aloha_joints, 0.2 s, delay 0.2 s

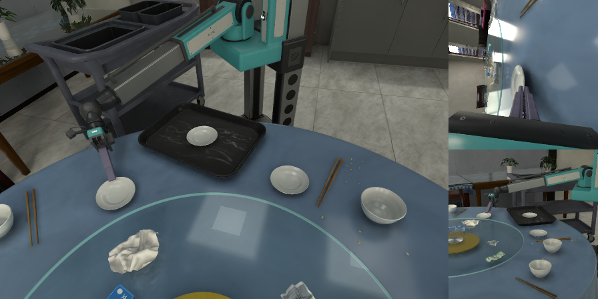R joints -20 79 315 61 -65 2, 824 517 30, 2 86 -51, -2 -51 -86, 3. Torso joints 570. Camera 725 1241 678, -31 -68 -67, -89 45 -5
[-0.358, 1.374, 0.315, 1.067, -1.140, 0.030, 0.02, 0.570]

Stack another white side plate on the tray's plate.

[-0.350, 1.404, 0.268, 1.056, -1.227, 0.015, 0.00, 0.570]
